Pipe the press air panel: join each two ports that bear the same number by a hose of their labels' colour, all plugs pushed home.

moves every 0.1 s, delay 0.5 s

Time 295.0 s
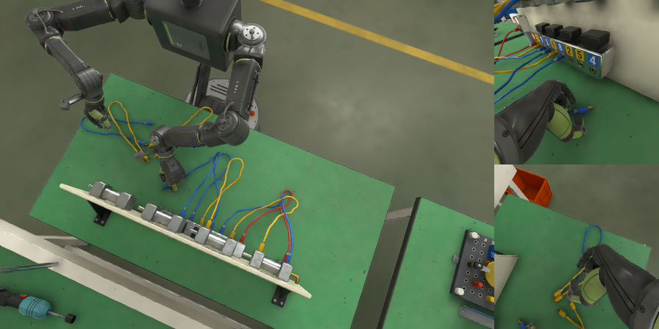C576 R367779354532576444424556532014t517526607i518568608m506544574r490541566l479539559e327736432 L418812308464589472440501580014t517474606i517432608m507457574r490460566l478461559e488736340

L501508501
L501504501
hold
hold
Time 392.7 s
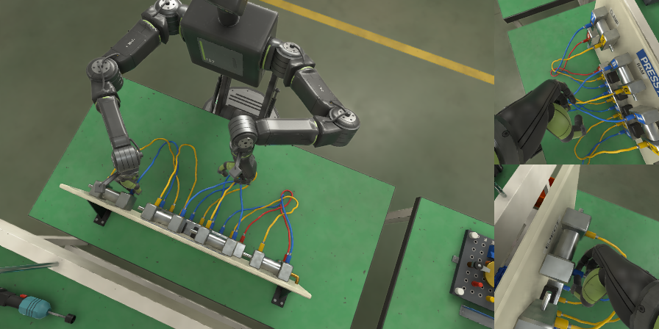C576 R403769294526584452422547541000t515536605i518558607m507546562r490543556l478542551e389724379 L484739301437576485424444533015t517474606i517432608m506456574r490460566l479461559e565713334

R500493511t500483500i498516499m500499505r500498503l501498503
R500483521499500500500t501486501i498516500m500499506r500499503l501497504
R501475530498499499500t501490501i499510500m500498508r500498506l500499503
R503471536497499498500t501498500i500502500m499499507r500499504l501498503
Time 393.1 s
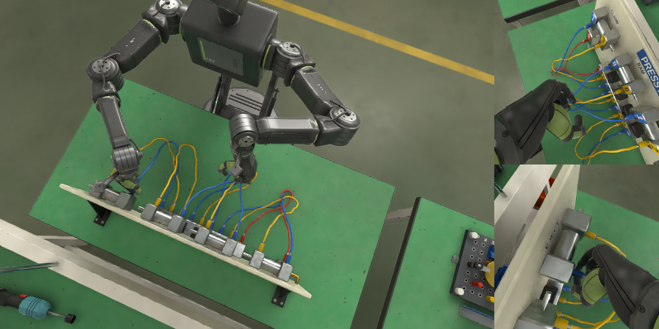C576 R403769294526584452422547541003t515535605i518559608m507546562r490543556l478542551e390724379 L485739301437576484424444533015t517474606i517432608m506456574r490460566l479461559e565713334

R506472540497499498500i500499500r500500502l501498503
R508473542496499498500m500500503r500500502l501499503
R508475543497499498500r500500502
R509476543497499498500m500500501
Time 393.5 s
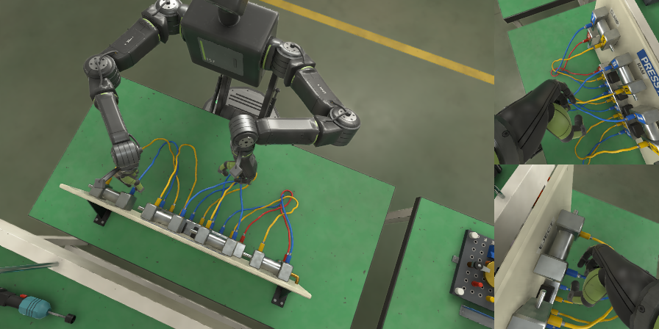C576 R404764300526584452422548540024t515520606i516575607m507544567r490542559l478540554e383721384 L485739301437576485424444533015t517474606i517432608m506456574r490460566l479461559e565713334

R509477541497498498500r500500502l500500501e487482528
R507481535498498498500l500500501e491482525
R506486526l500500501
R504491517500500499500r500499501
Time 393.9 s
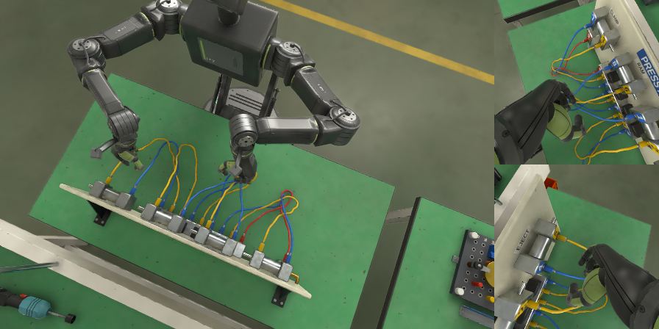C576 R406752317529580447423552536025t516519606i516575607m506543573r490541563l479538558e373717396 L484739301437576484424444533015t517474606i517432608m506456574r490460566l479461559e564713334

R502494510
R501497505
hold
hold
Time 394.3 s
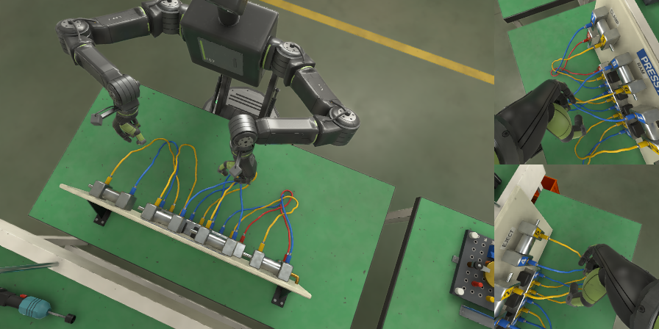C576 R410744332532577444423555533024t516520606i516575607m506543574r490541565l479539559e368711406 L484739301437576484424444533015t517474606i517432608m506456574r490460566l479461559e564713334

hold
hold
hold
hold
